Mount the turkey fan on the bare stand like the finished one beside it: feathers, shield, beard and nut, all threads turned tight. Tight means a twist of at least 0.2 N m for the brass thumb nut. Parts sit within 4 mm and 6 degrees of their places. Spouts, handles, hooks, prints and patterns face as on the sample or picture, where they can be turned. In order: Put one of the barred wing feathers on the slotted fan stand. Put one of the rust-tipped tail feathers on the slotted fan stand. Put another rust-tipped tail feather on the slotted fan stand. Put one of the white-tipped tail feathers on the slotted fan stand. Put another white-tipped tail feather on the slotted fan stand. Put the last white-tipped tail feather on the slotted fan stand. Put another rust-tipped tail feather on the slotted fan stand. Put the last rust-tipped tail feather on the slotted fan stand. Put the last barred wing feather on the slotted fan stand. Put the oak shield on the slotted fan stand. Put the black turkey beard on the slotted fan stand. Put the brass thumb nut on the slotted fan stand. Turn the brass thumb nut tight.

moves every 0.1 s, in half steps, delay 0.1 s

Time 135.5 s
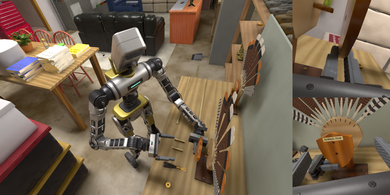C546 R513685334599509488488500401110e395708360 L548724339464492407407495536012e528705446

hold
hold
hold
L502500501
L504500499502500501500
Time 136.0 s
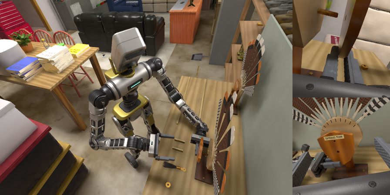C546 R513685334599509488488500401110e395707360 L550723338464491407407500536012e529704443

L508498496
L508498494
L510498495
L512498495502500501500
L512500495
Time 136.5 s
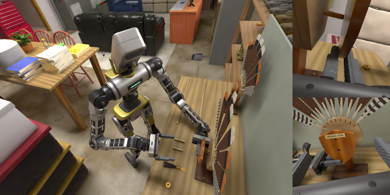C546 R513685334599509488488500401110e395707360 L552723336464492407407500536012e530702441

L514500496
L517498493
L519500492
L521500492
L521500494
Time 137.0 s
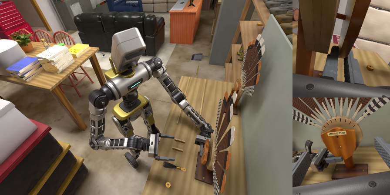C546 R513685334599509488488500401110e395707360 L557723335464493407407499536012e534697435

L516500495
L510498495
L505498497
hold
hold
R500510500504498508460 L503500499499500502510
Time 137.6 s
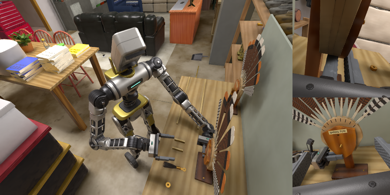C546 R513685334599509488488500401110e395707360 L559723334464493407407500536012e536693431

R500520500508498515460 L504500501
R500530500509496524460 L505502510
R499540502511496531460 L508506521
R499546502514496534468 L511508537
R501548503514494534500 L516510549503500499500
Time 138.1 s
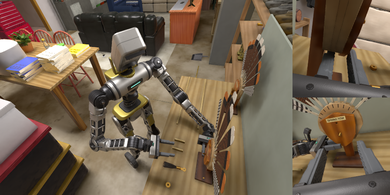C546 R513692334596526492490505401039e397707357 L561724336464492407407499536022e536694432

R501546503511496533500 L512508556507496498500
R502546501509496532500 L501502557509494497500
R502546501507496532500 L491498562514490496500
R504548499505498531500 L486494563518488495500
R506550500504500533500 L483492568522486497500
